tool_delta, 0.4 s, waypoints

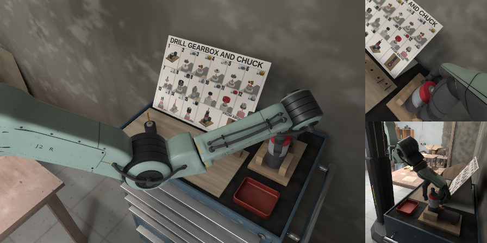R 262 599 549, 0 100 0, 42 0 91, 58, tips 19 17 149, 31 94 150, 8 95 150, -14 50 74. Base. Camera 711, -3 67 74, 100 5 0

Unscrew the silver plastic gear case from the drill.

R501501501500500565499t500500500i500500500m500500500r500499505 B500500500
